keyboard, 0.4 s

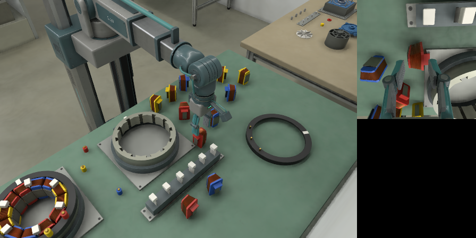R 66 676 602, 0 100 0, -72 0 -69, 41. Base. Camera 767, -1 73 69, 100 1 0

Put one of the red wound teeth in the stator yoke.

> f11 w1
